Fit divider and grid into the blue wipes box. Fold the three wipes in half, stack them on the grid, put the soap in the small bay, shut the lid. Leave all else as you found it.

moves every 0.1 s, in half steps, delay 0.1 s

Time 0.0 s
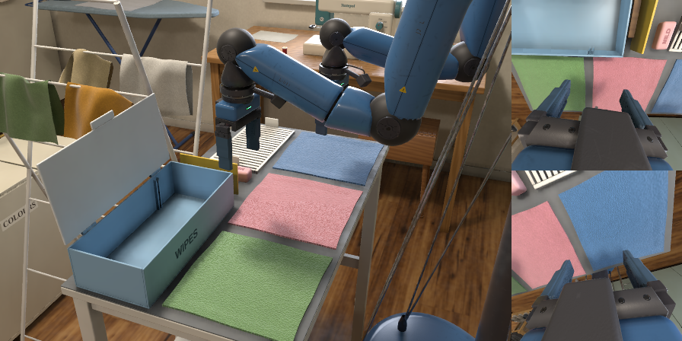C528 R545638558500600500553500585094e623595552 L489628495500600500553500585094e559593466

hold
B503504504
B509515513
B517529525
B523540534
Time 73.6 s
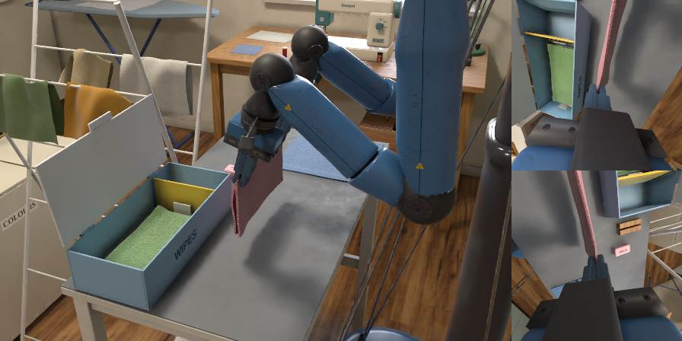C528 R507627514471595511412469537005e589613535 L488627469473595514588530463005e566612432

R430464424505498511500 L431462423502498513500
R428464425504498509500 L430464424502498511500
R426466429504500509500 L428468428502496511500
R417474440504500509500 L418474439502498511500
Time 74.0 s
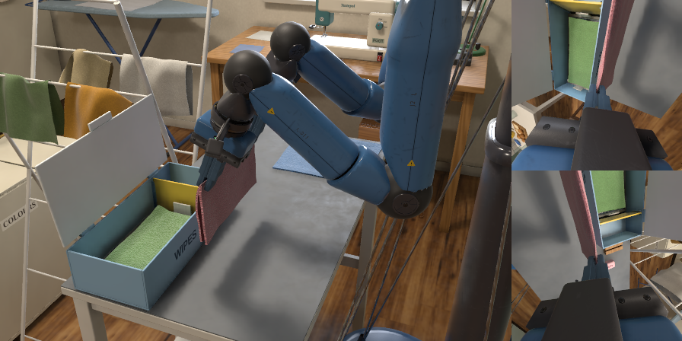C528 R491619498464592514415461535005e572609524 L472619452464592515585539465005e558613437

R410480452504498509500 L412480451502498511500
R413486464503498508500 L413486464501498509500
R423492475501500509500 L421490476502500506500
R445496486 L444492485502500506500
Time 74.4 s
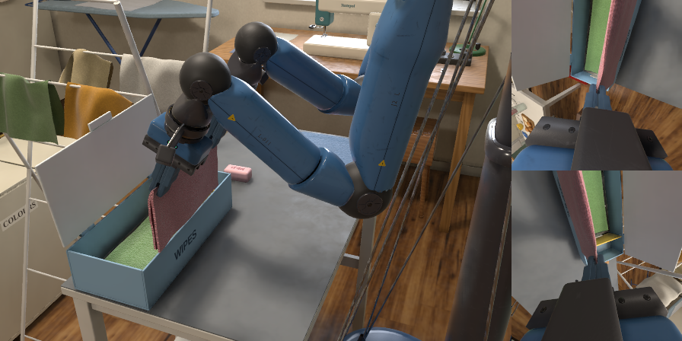C528 R472615488459590517417456533005e557602514 L453615442459590517583544466005e542612437

R467496493 L470494491
R486498497 L488496496
hold
R501500502501498502500
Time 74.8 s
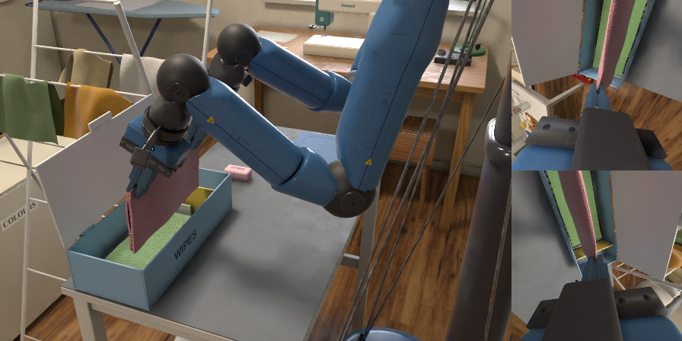C528 R465614486457589517418454533005e552598512 L447614440457589517582546467005e534611436

L501500502
hold
hold
hold
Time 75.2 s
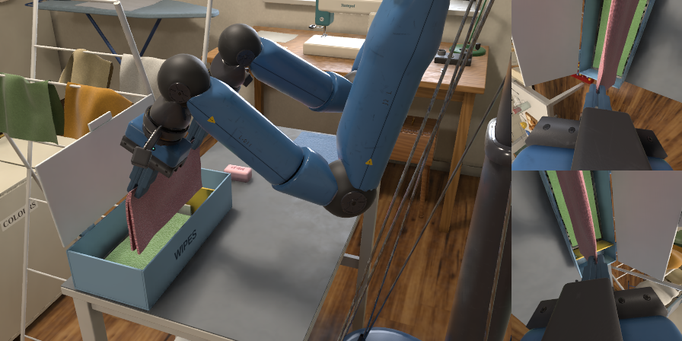C528 R465614486457589517418454532005e552598512 L447614440457589517582546467005e535611436

hold
hold
R503516501 L503516498
R504536499499502498500 L505536497
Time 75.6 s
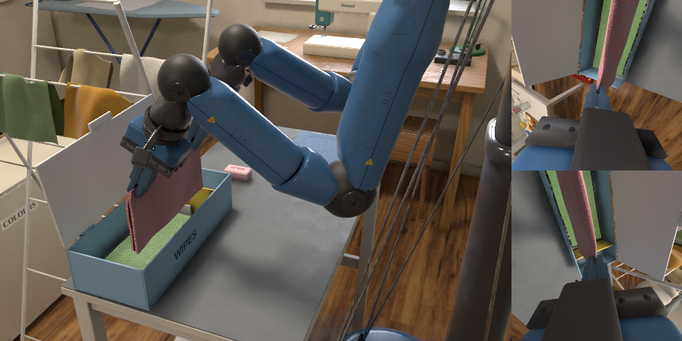C528 R466616486457589517418454533005e553599512 L447616440457589517582546467005e536611436

R508560497 L508562497499500498500
R506578498498500497500 L505582497498498497500
R490582507498500494500 L489582502498498494500
R468572514497500492500 L469572511497500492500
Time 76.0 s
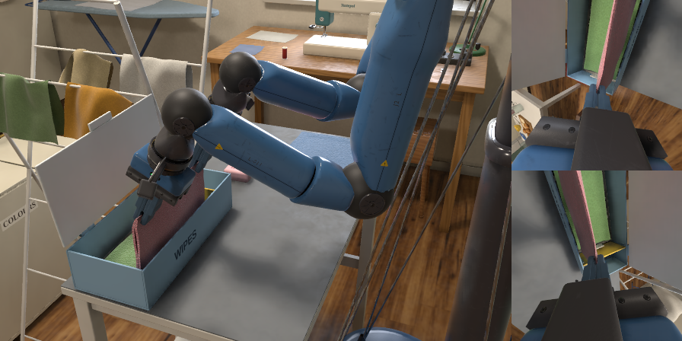C528 R466632486460590516416457534005e555601515 L447632440460590516584543467005e542612437

R452564518496500491500 L452564518496500491500
R444562524495500489500 L442562522496500491500
R441560523495500489500 L441560523496500491500
R444558524495500489500 L445558522496500491500
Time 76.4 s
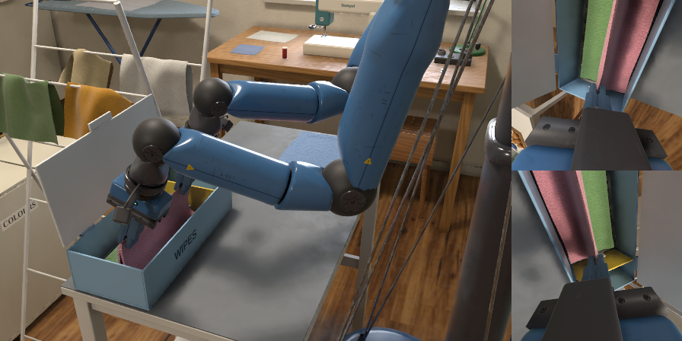C528 R454646491468594514413465535005e546596515 L435646444467594514587535465005e532611437

R450554522496500491500 L450554519494500492500
R455548518496500493500 L458548516494500492500
R467534512497500495500 L469534511
R480520509498500497511 L481522508499498496512
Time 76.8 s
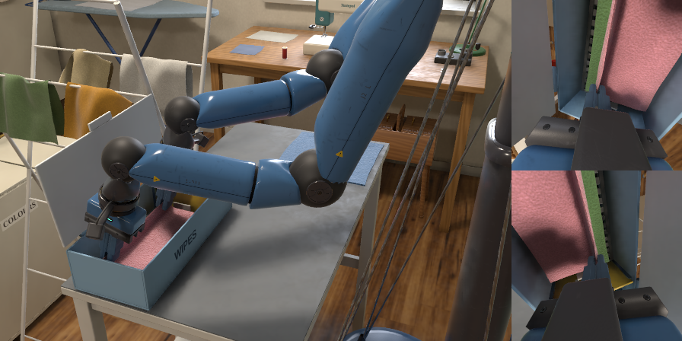C528 R444657495474596511411471536005e534586515 L426657448473596511589529464005e521607439

R489510505 L491512504
R495504503 L494504502
R497500502 L497500502
R497498502 L497498502
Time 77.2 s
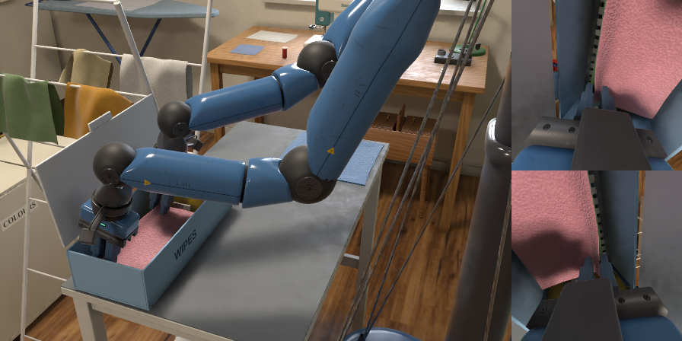C528 R443659495474596510411472537016e531583515 L424659449474596511589528465017e519606439

R496498501 L497498502
R494496502 L496496501
R494488502 L494490502
R495486503 L492484503500500500497
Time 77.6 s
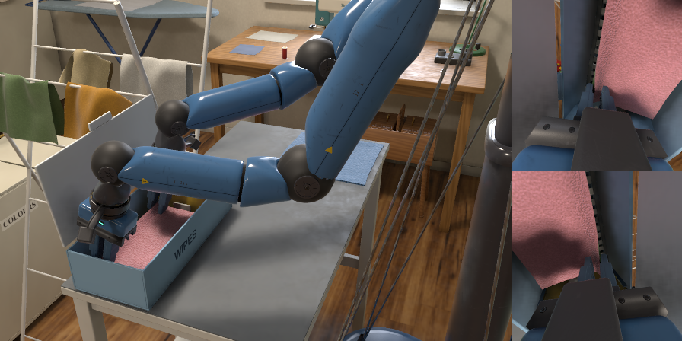C528 R441658496474596510411472537016e530582515 L423658449474596511589528465017e518606439

R491484504 L491482504500500500492
R489486505 L491488504
R492504503 L492506503500500500503
R494522502 L495520503
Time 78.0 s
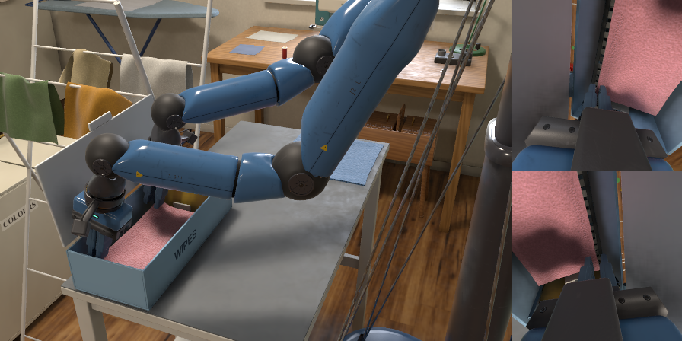C528 R439656497474596510411472537016e528580515 L421656450474596511589528465007e515605440

R498524501497498499500 L497524502
R500518500 L500520500
R500510500498500501500 L502510499
hold
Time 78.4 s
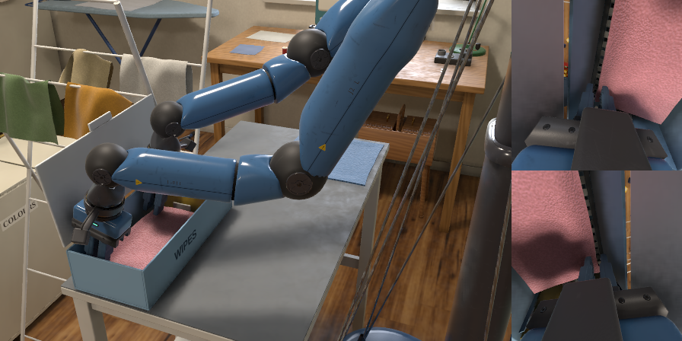C528 R439660497474596509411472536016e526577515 L420660450474596511589528465016e515605440

hold
hold
R502486499 L500484500
R504464499502500499500 L503464498
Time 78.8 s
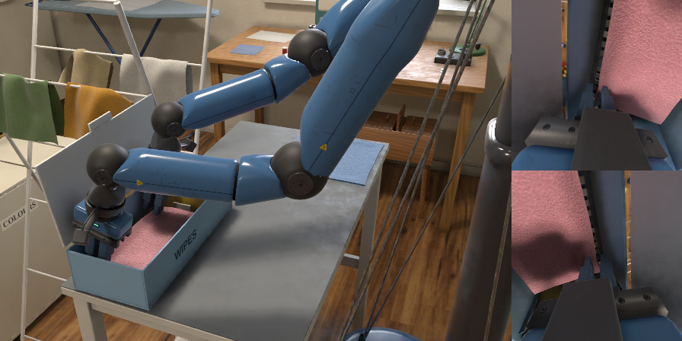C528 R439659497474596509411472536016e527579515 L420659450474596511589528465016e515605440

R514438496 L516438494499500498500
R528420491502500496500 L529420493498500497500
R547424495501500494500 L545424496498500497500
R560440508498500494534 L559440506498500494534
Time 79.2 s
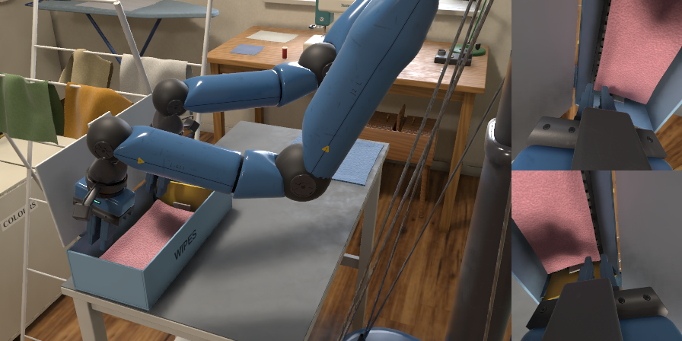C528 R445644496476597510410474536016e535587516 L426644449476597509590526464016e518606440

R571468534498500494500 L569468535498502494500
R573492559 L575492561
R575502572498500497500 L575502572498500497500
R576502574497500495500 L576502574498500494500
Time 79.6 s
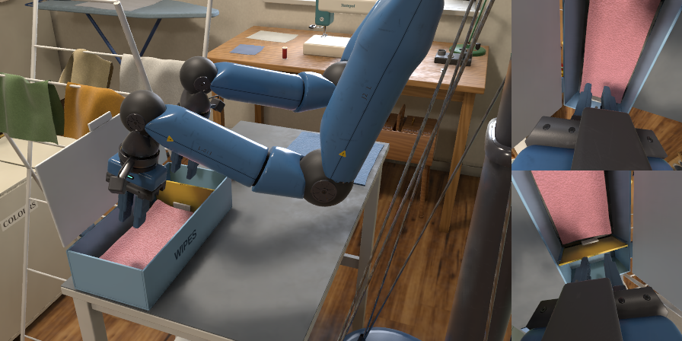C528 R461640506479597508410477536043e549599524 L442640460479597508590523464035e529610442

R577504571 L577502571
R577504571499502496500 L576502570499500496500
R577504571 L576502570
R575504572499500496500 L575504572499500496500
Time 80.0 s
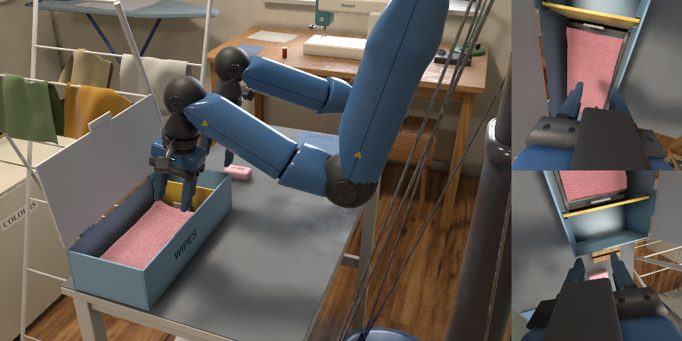C528 R478640522481598507409480537050e564608532 L459640476481598507591520464050e539612444

R575502572 L575504572
R575502572499500496500 L575502572499500496500
R575504572499500496500 L575502572
R574504571499500496500 L574502571499500496500
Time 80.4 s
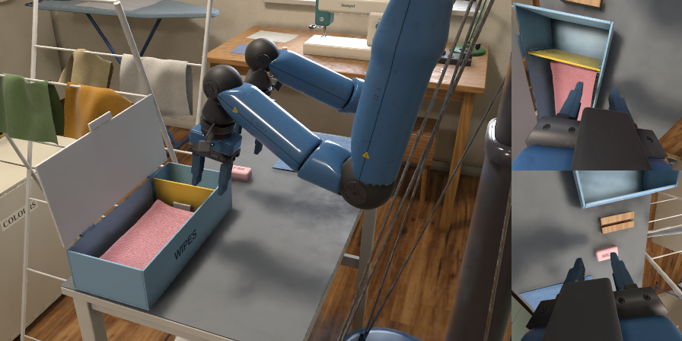C528 R495641538484599506409483537050e579612537 L476641492484598506591518464050e546613444

R576504570499500496500 L574502571
R577504571499500496500 L575504572501502494500
R574508571499502496500 L575508572503502493500
R572510572501502494500 L572510572506502491500
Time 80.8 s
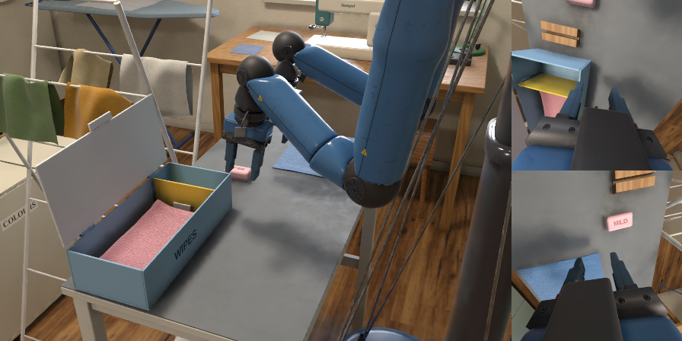C528 R512642554487599504408486538050e593613538 L493642508487599506592515463050e547613446

R572514572500500493500 L571514573508502490500
R572518572498500494500 L570518576509502489500
R571520573498500494500 L570520576514502488500
R571522573500500493500 L571520573514502488500
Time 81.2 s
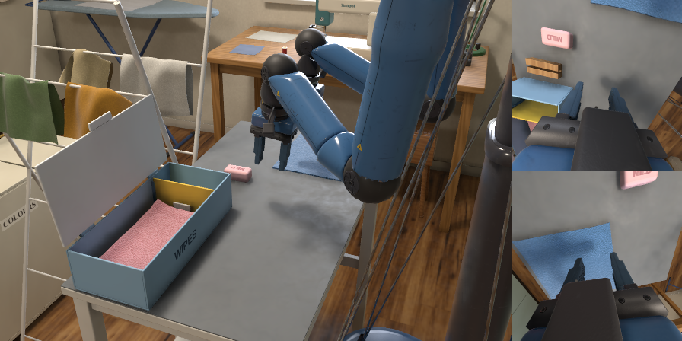C528 R527645568490599503408490538050e600613535 L507645522493599512592511463050e548612448

R571522573500500493500 L571520573513502487500
R571522573498502494500 L569520574513502487500
R570522576498502494500 L569522574513502487500
R569522574500500493500 L569522574513500487500
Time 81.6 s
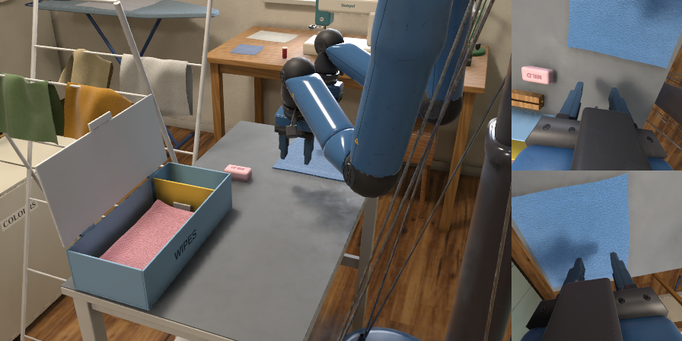C528 R545651586495600501408495538050e602613530 L525651540504598521592505462050e548612454

R565520567500500493500 L564518570514500488500
R557516560500500493500 L556514561512502489500
R542512544 L539510544509502492500
R525508527501500497500 L523506528506500494500
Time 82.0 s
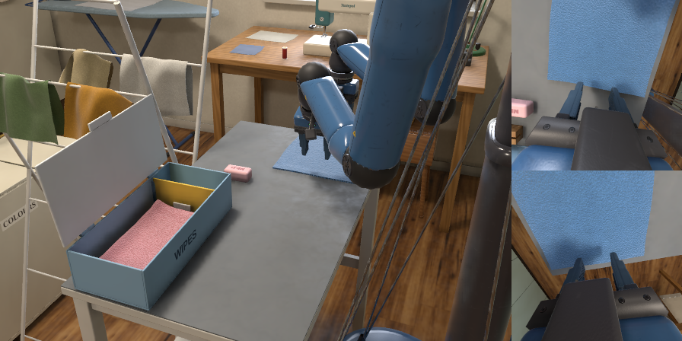C528 R557654598499600500408499538050e598613532 L538654553511595529592501462050e549611459

R511502512 L511502512
hold
hold
R500500500
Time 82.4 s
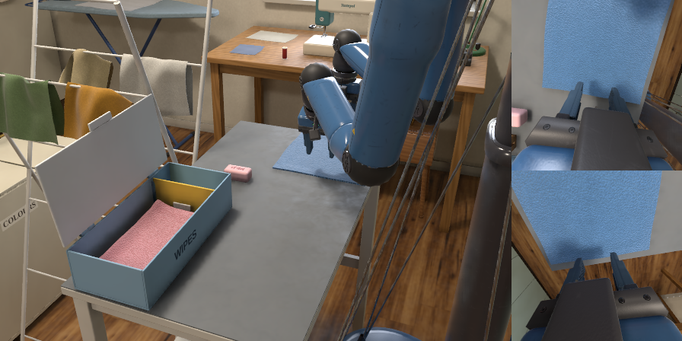C528 R559655600500600500408500538050e598613532 L539655554512595530593500462050e549610459

R501504502 L500502500
R501516502499502498500 L500514500
R502530499 L500528500502502499500
R502550499500502500500 L500546500503504501500
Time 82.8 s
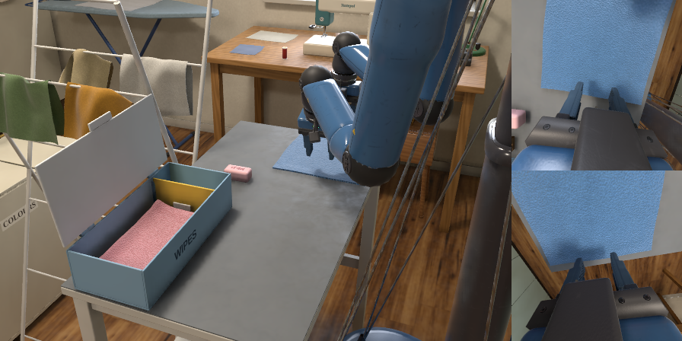C528 R559658600500600500408500539050e598613532 L539658554513594530592500461050e549611459

R503562498 L502558499
R503548498502502499500 L502546499500502500500
R501526497 L502526499
R499510498 L500510500
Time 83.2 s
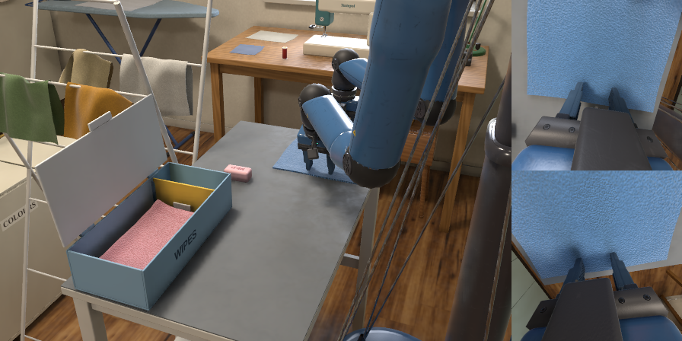C528 R559668600501600500408501540050e599613531 L539667554513594530592500460050e549611458

hold
R500506500498500501500
hold
hold
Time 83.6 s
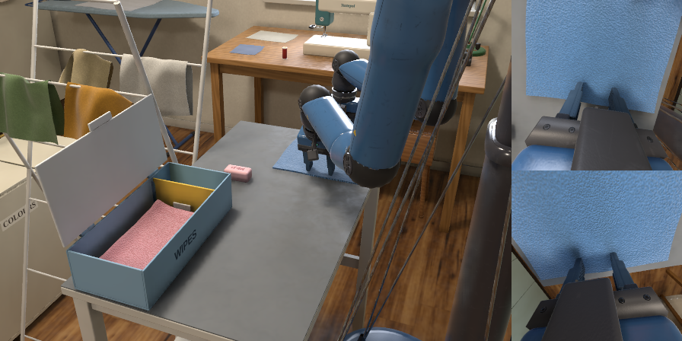C528 R559668600500600500408500540050e599613531 L539667554513594531592500460050e549611458

R500504500500500500490 L499506498500500500490
R501502502500500500490 L498506497500500500490
R501504502500500500490 L499506496498500501490
hold
L499506498498500501490
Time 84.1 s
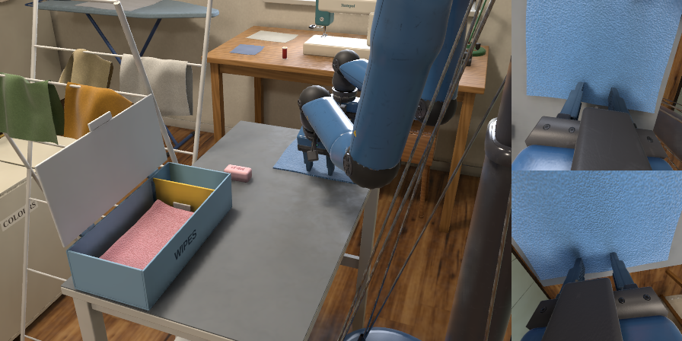C528 R559668600500600500408500540050e599613530 L539667554513594531592500460041e549611458

L499506498500500500490
L499506498500500500490
L499506498498500501490
R500504500499500498490
